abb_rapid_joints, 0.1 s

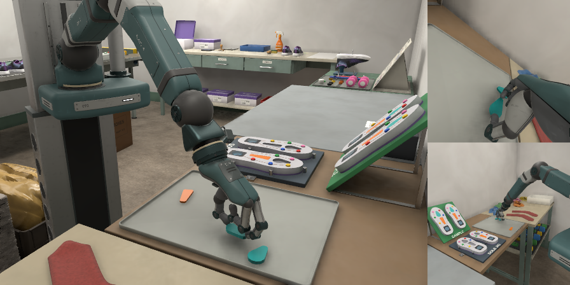R joints -1 57 76 10 -3, 764 21 17, 0 -3 -100, 100 5 0, 26, tips 16 19 106, 16 76 108, 6 44 67. Torso joints 624. Camera 1171 -352 388, -74 58 -34, 62 79 0
MoveAbsJ [-0.6,57.3,75.6,10.2,-2.7], vmax, fine, tool0;
g_MoveTo 26.3;
Set_thumb [16.4,18.9,106.4];
Set_index [16.1,76.0,107.7];
Set_middle [5.9,44.4,67.1];
Set_torso [624.1];

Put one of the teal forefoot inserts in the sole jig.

MoveAbsJ [-2.8,52.4,80.3,10.2,-2.3], vmax, fine, tool0;
g_MoveTo 10.9;
Set_thumb [16.2,20.9,106.0];
Set_index [16.1,72.5,106.7];
Set_middle [5.9,43.9,67.5];
